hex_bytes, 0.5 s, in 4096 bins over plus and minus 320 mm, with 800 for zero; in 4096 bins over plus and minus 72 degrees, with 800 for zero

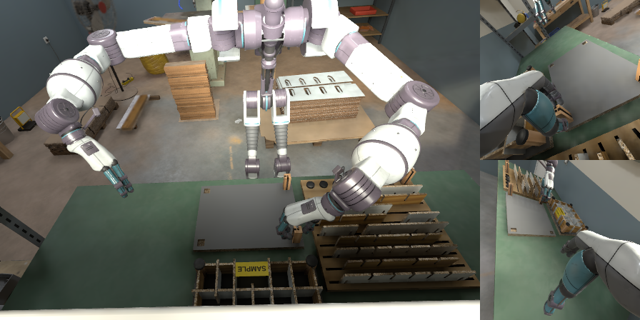R -456 585 512, 0 100 0, 75 0 -66, 119, tips 21 -14 152, 30 130 154, 6 130 155. L 141 693 364, 1 100 -1, 100 -1 4, 35, tips 21 -30 153, 30 -86 155, 6 -85 155. Base. Camera 772, -4 71 70, 100 6 0

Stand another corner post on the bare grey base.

80080080080080080000080080080080080080080080080084988C6837FD800701B60800800800800800800800800800800800800
